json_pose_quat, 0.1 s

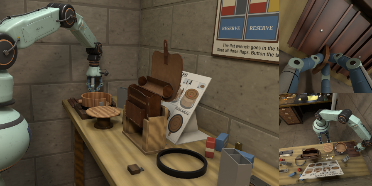R 527 362 49, 0 -1 -100, -99 12 0, 11, tips 0 -13 147, 11 6 147, -12 8 147. Base. Camera -121 -909 377, 60 77 -23, 79 -61 4
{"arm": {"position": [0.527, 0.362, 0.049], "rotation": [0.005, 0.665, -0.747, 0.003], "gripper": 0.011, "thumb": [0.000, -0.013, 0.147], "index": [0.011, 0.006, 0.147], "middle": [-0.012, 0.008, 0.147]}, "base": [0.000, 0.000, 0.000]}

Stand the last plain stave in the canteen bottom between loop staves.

{"arm": {"gripper": 0.000, "thumb": [0.000, -0.013, 0.146], "index": [0.010, 0.006, 0.147], "middle": [-0.010, 0.006, 0.147]}}
